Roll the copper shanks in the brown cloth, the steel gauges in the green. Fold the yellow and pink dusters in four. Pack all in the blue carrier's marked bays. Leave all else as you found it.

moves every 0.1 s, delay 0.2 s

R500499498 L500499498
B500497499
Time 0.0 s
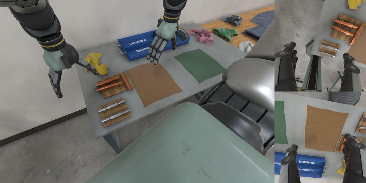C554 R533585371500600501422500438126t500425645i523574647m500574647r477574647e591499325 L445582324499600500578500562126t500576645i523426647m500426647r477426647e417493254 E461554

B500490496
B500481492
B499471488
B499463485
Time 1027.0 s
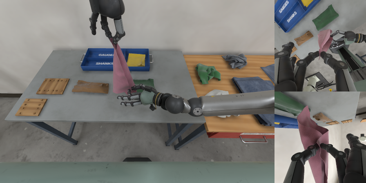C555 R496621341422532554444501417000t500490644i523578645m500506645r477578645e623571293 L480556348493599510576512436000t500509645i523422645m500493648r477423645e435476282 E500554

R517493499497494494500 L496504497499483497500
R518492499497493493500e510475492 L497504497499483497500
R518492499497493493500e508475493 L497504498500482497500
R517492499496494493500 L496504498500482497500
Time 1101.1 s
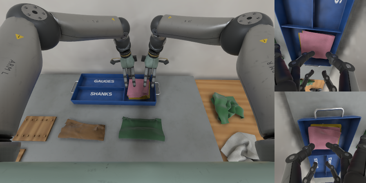C555 R518634380484599499500499400030t500475645i523602629m500523647r477603629e570539322 L492633380515599499500501600030t500525645i523397629m500477647r477397629e440535322 E500554

hold
hold
R499501492498500499500t500502499m500498499 L497499490t500502500m500498500
R498504485494499499500t500505499i500498501m500493498r500499501 L494498480500499501500t500501500m500499500
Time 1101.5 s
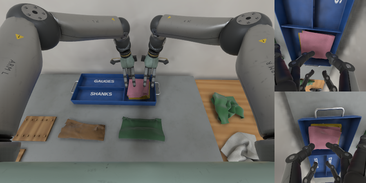C555 R518634380484599499500499400030t500475645i523602629m500523647r477603629e570539322 L493633380515599499500501600030t500525645i523397629m500477647r477397629e440535322 E500554

R496507477491498498500t500502500i500500499m500498500r500500499 L490497469501499502500t500503500m500497500
R495509472489499497500t500504500i500501499m500497500 L488497459501500503500t500501500m500499500
R495510472490499497500t500504500m500497501r500501499 L488497455500500504500t500504500m500496500
R496511476493499498500t500504500 L488498455500500504500t500501500m500499500
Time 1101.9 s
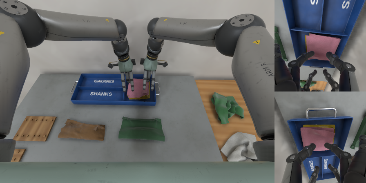C555 R517637373487598489502489401024t500478645i523601630m500519646r477601631e567541322 L489633370513599500500500600033t500526645i523397629m500475647r477397629e432533320 E500554

R497512480496499499500t500504500m500496500 L490500454500500504500t500504500m500496500
R498512485i500499501m500496499r500502498 L492502454499500504500t500500499m500499500e489495496
R498512488t500507498i500495504m500489496r500499500 L492504453498500505500t500503500m500497500e493495497
R498512490t500502500i500500501m500498500r500502498 L493504454498500505500t500501500m500499500e495498498
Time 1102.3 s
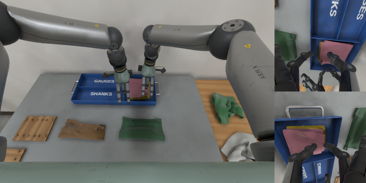C555 R515642364490597480502480402016t500482645i523603629m500516646r477601631e565544323 L485633351507600501500499600039t500529645i523397629m500473647r477397629e421529318 E500554

R499510492t500500501 L494503462499500504500t500503500m500497500e498500499
R500506495t500504499i500500501m500496499r500503497 L496502474t500503500
R500503497t500501501i500502499m500500501r500504496 L498501486499500501500
Rt500504499i500499501m500495499r500503497 L499501495499500501500
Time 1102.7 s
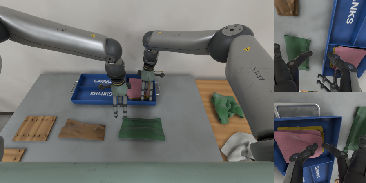C555 R514647361490597480502480402009t500485645i523602630m500512646r477599632e566547323 L481635334501600500499500600043t500531645i523397629m500470647r477397629e418527317 E500554

Rt500499501i500501499m500503502r500505496
Rr500504496 L501499499
Rm500503501
Rr500504496
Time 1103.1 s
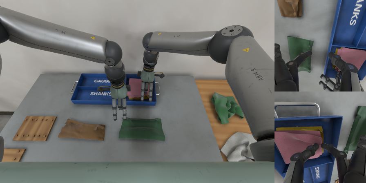C555 R514647360490597480502480402005t500487644i523602630m500510646r477599632e566547323 L481635332500600499499501600046t500532645i523397629m500469647r477397629e418528316 E500554

Rr500504496
Rr500504496 L501499500
hold
hold
hold
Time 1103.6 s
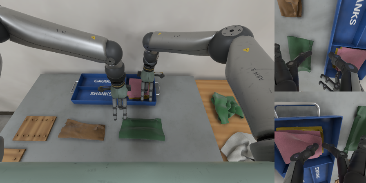C555 R514647360490597480502480402008t500486645i523603629m500512647r477599633e566547323 L481635332500600499499501600046t500533645i523397629m500469647r477397629e418527317 E500554

R500500498r500504496
R500503498
R501505498
R501505499
R500504499r500504496
R500504499
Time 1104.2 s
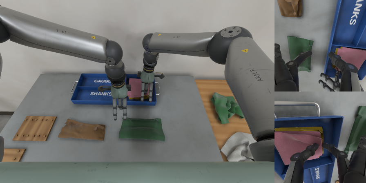C555 R514649360490597479502480402008t500486645i523603629m500512647r477598633e566548323 L481635332500600499499501600046t500533645i523397629m500469647r477397629e419527317 E500554

R501505499
R501505498
R500505498r500504496
R500505499
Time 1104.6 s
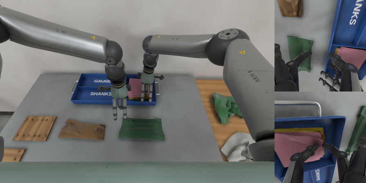C555 R514651360490597479502480402008t500486645i523603629m500512647r477598633e566550323 L481635332500600499499501600046t500533645i523397629m500469647r477397629e418527317 E500554

R500505499
R501504498
R501504498r500504496
R501505499
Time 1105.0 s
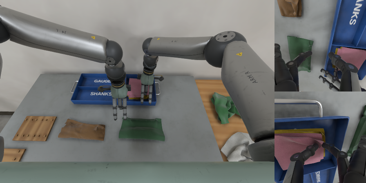C555 R514654360489597479502480402008t500486645i523603629m500512647r477597634e565551323 L481635332500600499499501600046t500533645i523397629m500469647r477397629e418527317 E500554

R500505499
R500505498
R500505498r500504497
R500505498
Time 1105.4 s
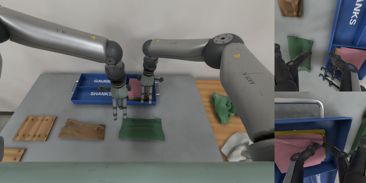C555 R514656360490597479502480402008t500486645i523603629m500512647r477597634e564553323 L481635332500600499499501600046t500533645i523397629m500469647r477397629e418527317 E500554

R500505498
R501505499r500504496
R501505499
R500506498r500504497
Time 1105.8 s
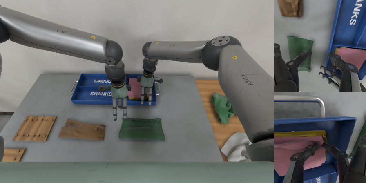C555 R514659360490597480502480402008t500487645i523603629m500512647r477599632e564554323 L481635332500600499499501600046t500533645i523397629m500469647r477397629e418527317 E500554

R500499498r500502498
Rr500503497
Rt500497502
Rt500497502
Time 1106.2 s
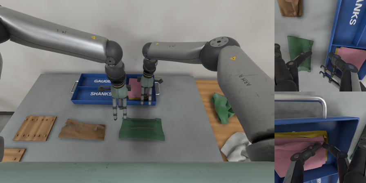C555 R514659361490597480502480402006t500488644i523603629m500512647r477601631e564555323 L481635332500600499499501600046t500533645i523397629m500469647r477397629e418528317 E500554

Rt500496502
hold
hold
R501486498t500494501m500501500 L500500497
R501471498499500499500 L500501495t500501500m500499500
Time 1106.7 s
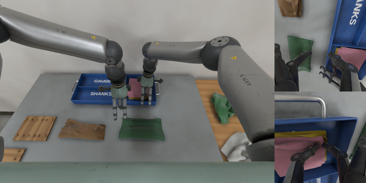C555 R514659361490597480502480402007t500487645i523603629m500512647r477602629e564555323 L481635332500600499499501600046t500533645i523397629m500469647r477397629e418528317 E500554

R501462498t500495500m500503500 L500502493
R501463496t500500499m500502500 L499503491
R504470491501501499500t500498499m500504500 L499503489t500501500m500499500
R507480483503501498500t500500499m500502500 L500504488
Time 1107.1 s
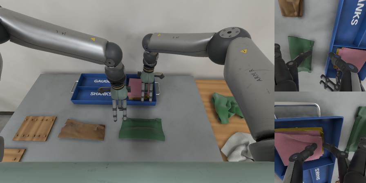C555 R514647360490597479502479402014t500482646i523603629m500514647r477603629e566548323 L481636330500600499499501600047t500533645i523397629m500469647r477397629e418528317 E500554

R512486474505500498500t500496500m500505500 L501504487t500501500
R515489468506500498500t500499500m500502500 L501504486t500501500m500499500
R515493466505500497500t500496500m500505500 L500504485
R513496465504500497500t500498500m500502500e520494494 L500505485t500501500
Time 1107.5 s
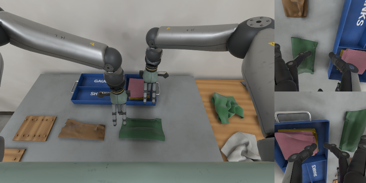C555 R518638352493599485501485401019t500481645i523603629m500518647r477603629e576542321 L481638325500600499499501600048t500534645i523397629m500468647r477397629e418529317 E500554

R511499466504500498500t500495500m500504500e517487493 L499505485t500501500m500499500
R511502465503500498500t500498500m500501500e513488494 L499505485
R512504464503500498500t500496500m500504500e515494494 L499504484t500502500m500498500
R512504463503500498500t500499500m500501500 L500504485t500501500
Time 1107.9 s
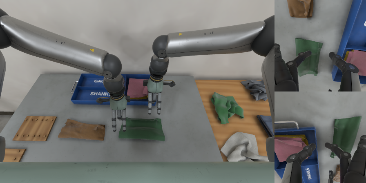C555 R523637337496600492500492400026t500477645i523603629m500521647r477603629e587537318 L480640319500600499500501600049t500534645i523397629m500467647r477397629e417531317 E500554

R512506462502500498500t500496500m500505500 L500505484t500501500
R510507462502500499500t500499500m500501500 L500505484t500501500
R509508463502500499500t500495500m500504500 L500506483
R507508463t500498500m500501500 L500507482t500502500m500499500e507503502
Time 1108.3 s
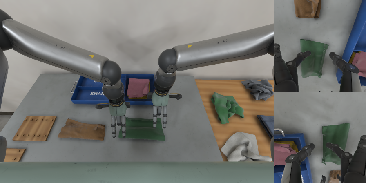C555 R528640321499600497500497400032t500475645i523603629m500524647r477603629e593536316 L480642313500600499500501600052t500535645i523397629m500466647r477397629e417533318 E500554

R506512461t500495500m500504500 L499509479e507506503
R505515460t500499500m500501500 L499512477
R503515466t500496500m500504500 L500513478m500499500
R502514473t500494500m500507500 L500512481t500501500
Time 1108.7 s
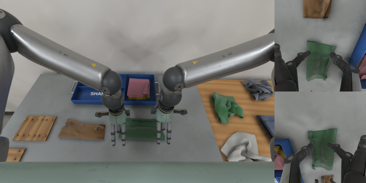C555 R531645305500600498500498400038t500471645i523603629m500527647r477603629e596541315 L480647305500600499500501600053t500536645i523397629m500465647r477397629e420535319 E500554

R501508484t500492500m500508500 L500506489
hold
hold
R499500499
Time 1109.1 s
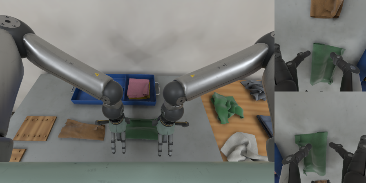C555 R532650296500600498500498400051t500465645i523603629m500534647r477603629e594546317 L480651299500600499499501600055t500537645i523397629m500465647r477397629e422540321 E500554

hold
L499500499
R500499500
hold
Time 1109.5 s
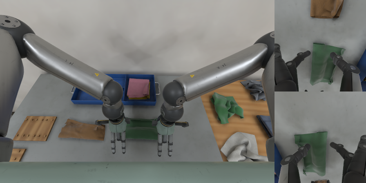C555 R532651296500600498500498400055t500463645i523603629m500535647r477603629e594547317 L480651299500600499500501600055t500537645i523397629m500465647r477397629e422540321 E500554

hold
hold
R500503500t500502500m500498500 L501502499500501501500t500499500m500503500
R500507500500501500500t500505499i500498502m500492498r500498502 L503506500500502501500t500495499i500502502m500508498r500501501
R500511501500502500500t500503500i500499500m500497500r500501500 L504510500499502500500t500497500i500500501m500503500r500500499
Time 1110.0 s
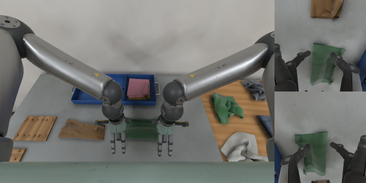C555 R532650296500600498500498400055t500463645i523603629m500535647r477603629e594546317 L480651299500600499500501600055t500537645i523397629m500465647r477397629e422540320 E500554

R500513501500503500500t500503500m500496500r500500501 L504512501499502500500t500497500m500503500r500501500
R500511501t500508499i500498502m500490498r500497502 L504511500499503500500t500493499i500503503m500510498r500501501
R501508500500501500500t500502500i500503497m500498500r500499500 L503507500t500498500i500500499m500502500r500498498
R501504499500501500500t500503500i500504497m500496500r500501499 L501503499t500497500i500499499m500504500
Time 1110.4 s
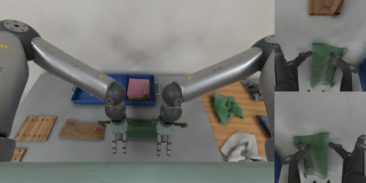C555 R532655297500600498497498400047t500466645i523600632m500531646r477603629e594550317 L482655299499600498503502600047t500534645i523397629m500469646r477400631e424544321 E500554

Rt500500501m500504501r500503498 L500501499i500497497m500496501r500496496
Ri500503497 Lt500499501
Lr500497498
Li500496496
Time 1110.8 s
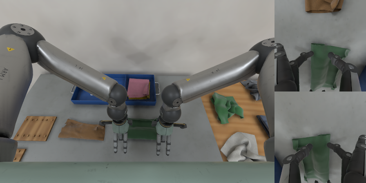C555 R533657297500600498496498400039t500470645i523601631m500526646r477602629e594552316 L482658299499600497504503600039t500531644i523400632m500474646r477401632e425546322 E500554

Lr500497497
hold
hold
hold
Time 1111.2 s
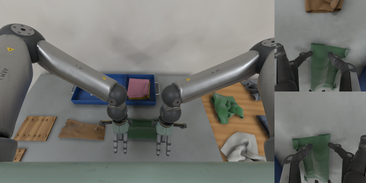C555 R533657297500600498496498400042t500470645i523603629m500529646r477603629e594552316 L482658299499600497504503600041t500530645i523400632m500471646r477399630e425546322 E500554

R499502499e499498502 L499502500
R499504499 L499504500
R499504499 L500504499
R500504498 L500503498
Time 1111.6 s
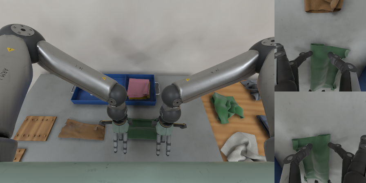C555 R532658297500600498496498400042t500470645i523603629m500529646r477603629e594551317 L482658300499600497504503600041t500530645i523400632m500471646r477397629e425546322 E500554

L500502498
R500500499
hold
hold
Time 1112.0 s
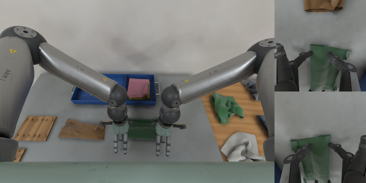C555 R532659297500600498496498400042t500470645i523603629m500529646r477603629e593552317 L482659299500600497504503600041t500530645i523400632m500471646r477397629e426547322 E500554

R500501499 L499501499
R500503499 L499503500
R500506499 L500504500
R500507499 L500505499
R500506499 L500505499
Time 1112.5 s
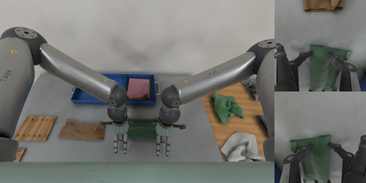C555 R532660297500600498496498400042t500470645i523603629m500529646r477603629e593553317 L482660300499600497504503600041t500530645i523400632m500471646r477397629e426548322 E500554

R499504499 L500504499
L499503498500501499500t500501500
Rt500499500
Rm500500501
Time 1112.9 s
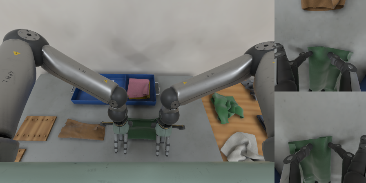C555 R533663297500600498496498400041t500470645i523603629m500529646r477603629e593555317 L482662300500600498504502600041t500530645i523400632m500471646r477397629e426549322 E500554

L500502499t500501500
hold
L500502498500499500500
Lt500502501
R499502499500501501500 Lm500500501
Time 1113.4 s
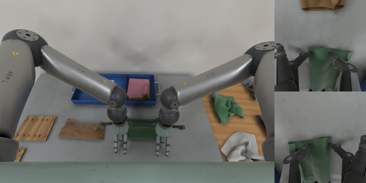C555 R533662297500600498496498400041t500469645i523603629m500529647r477603629e593555317 L482662300500600498505502600041t500530644i523400632m500471646r477397629e425549322 E500554

R499502499501501501500 L500502498500500501500
Lm500499501
Rt500499500 L500502499
Rm500501501 Lm500498501
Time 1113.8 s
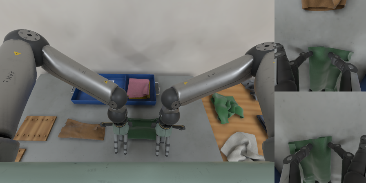C555 R532662297499600499495499400041t500469645i523603629m500528646r477603629e594555317 L482662300499600499504501600041t500531645i523400632m500472646r477397629e426549322 E500554

hold
Rt500501500m500499500 Lt500499500i500497498m500500501
Rt500503499i500499501m500495499r500499501 Lt500497499m500504499r500501501
Rt500508498i500495504m500488497r500497503 Lt500493499i500501500m500510498r500504504
Rt500512497i500494505m500482495r500494506 Lt500490498i500506505m500514496r500506505
R500501499t500511498i500494505r500492506 Li500506505m500510498r500506505
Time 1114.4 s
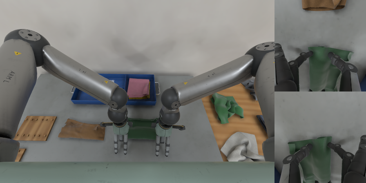C555 R532662297499600499495499400040t500470645i523603629m500527646r477603629e594555317 L482662300499600499504501600040t500531645i523399630m500473646r477397629e426549322 E500554

Rt500506499i500494505m500494499r500492506 Lt500495500i500506505m500504500r500506505
Rt500502501i500494505m500500502r500493505 Li500506505m500500501r500506505
Ri500496503m500503502r500501499 Lt500500501i500504503m500499501r500504503
Rt500497502i500502498m500507503 Lt500502501i500498498m500495502r500498498
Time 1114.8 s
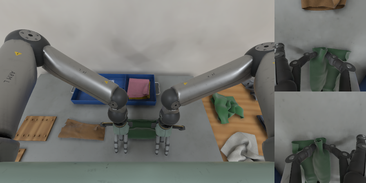C555 R532663297499600499495499400013t500480642i523596635m500512642r477592638e594555316 L482662299499600499504501600020t500522643i523404635m500484644r477404634e426549322 E500554

Rt500494502i500508493m500511503r500511491 L500501499t500504501i500496497m500492502r500492493
Rt500493502i500510492m500512503r500510492 Lt500505501i500493494m500491502r500490491
Rt500492502m500511503r500509493 Lt500506502m500491502
Rt500493501m500510502 Lm500492502r500494495
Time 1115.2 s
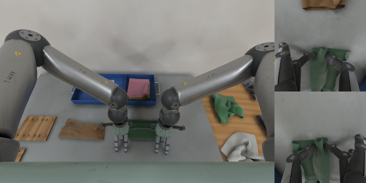C555 R532663297499600499495499400019t500479643i523595635m500516644r477590639e594555317 L483662299499600499504501600023t500522644i523408638m500482645r477407637e426549322 E500554

Rt500494501m500509502r500505496 Lt500505502i500495496m500492502r500494495
Rt500495501m500508502 Lt500505501i500495496
Rt500501500m500499500r500507494 Lt500502501i500491492m500498501
Rt500507499i500497503m500490498r500505496 Lt500499500i500494495
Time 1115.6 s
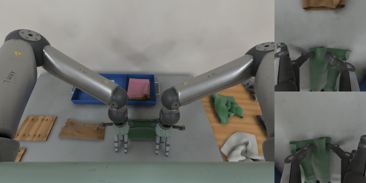C555 R532663297499600499495499400033t500473645i523603629m500524646r477595636e594555317 L483662300499600499504501600032t500525645i523405636m500476646r477401633e427549322 E500554

Rt500513496i500494505m500481494r500501499 Lt500495499i500496497m500506499r500501500
Rt500516495i500494505m500478492r500496503 Lt500492498i500501501m500511497r500504503
Rt500511497i500494505m500487496r500493505 Lt500491498i500506505m500513497r500506505
Rt500505500i500494505m500498501r500494505 Lt500494499i500507505m500507499r500506505
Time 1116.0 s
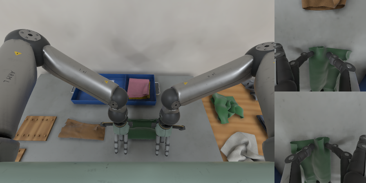C555 R532663297499600499495499400021t500477644i523600631m500517644r477599633e594555317 L483662300499600499504501600032t500525645i523399631m500476646r477398630e426549322 E500554

Rt500501502i500494505m500503504r500493505 Lt500497500i500507506m500502500r500506505
Rt500499502i500496503m500504503r500497502 Lt500500501i500503502m500499501r500504502
Rt500496502i500503498m500507503r500504497 Lt500503501i500497498m500496501r500498498
Rt500492502i500505496m500511503r500509493 Lt500505501i500492493m500494502r500492494
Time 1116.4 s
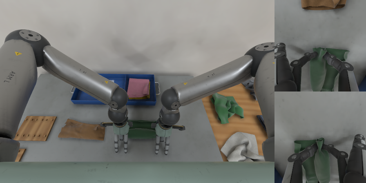C555 R532663297499600499495499400004t500486642i523593637m500508642r477592638e594555317 L483662299499600499504501600014t500518643i523406636m500486644r477405636e426549322 E500554

Rt500491502i500505496m500512503r500510492 Lt500506501i500492493m500493502r500491493
Rt500491502i500504497r500509493 Lt500506502i500496496m500493502r500494495
Rt500492501i500504497m500507501 Lt500506502m500493502
Rt500493501i500504497m500506501 Lm500494502r500497497
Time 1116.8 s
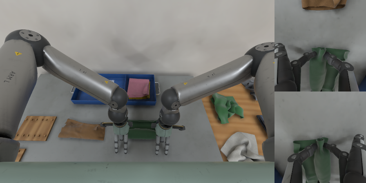C555 R532663297499600499495499400017t500482644i523594636m500517646r477597634e594555317 L483662299499600499504501600020t500520644i523402634m500482645r477399631e427549322 E500554

Rt500493501i500504496 Lt500505502m500495502
Rt500500501i500505496m500498500 Lt500501501i500494495m500499501r500498498
Rt500508499i500503498m500488497r500497502 Lt500495499i500496496m500507498r500499499
Rt500516496i500499500m500477492r500495505 Lt500490497i500500499m500514495r500502502
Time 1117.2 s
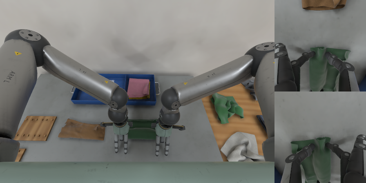C555 R532663297499600499495499400029t500476644i523598633m500522646r477602629e594555317 L483662300499600499504501600026t500523645i523403634m500479646r477400631e426549322 E500554

Rt500519493i500495504m500473488r500494505 Lt500489496i500505504m500516494r500505504
Rt500515495i500494505m500481492r500494505 Lt500487496i500506505m500517494r500506505
Rt500508498i500494505m500493498r500494505 Lt500492498i500506505m500510497r500506505
Rt500507499i500496502m500494499r500496503 Lt500493499i500507505r500506504
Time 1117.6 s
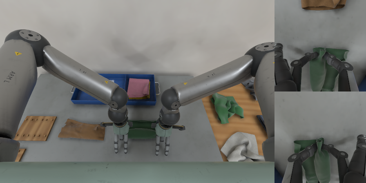C555 R532663297499600499495499400002t500486642i523597634m500506641r477598633e594555317 L483662299499600499504501600008t500516643i523402633m500490642r477403634e427549322 E500554

Rt500502500i500503497m500501501r500502498 Lt500496499i500507504m500504499
Rt500498501i500510492m500504503r500508493 Lt500495499i500507504m500506499
Rt500501500i500508493m500500501r500507494 Lt500496499i500507504m500505499
Rt500504499i500503497m500494499r500503497 Lt500491497i500507504m500511496
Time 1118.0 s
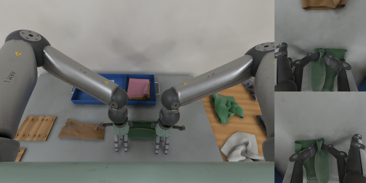C555 R532663297499600499495499400002t500487643i523591639m500507643r477592638e594555317 L483662299499600499504501600002t500512643i523410639m500493642r477413641e427549322 E500554

Rt500506498i500497502m500489496r500498502 Lt500490496i500506503m500513494
Rt500511496i500497502m500483492r500498502 Lt500485493m500520490
Rt500513495i500498501m500481491r500498501 Lt500484493i500503501r500496497
Rt500516493m500477488r500497502 Li500503501m500521489
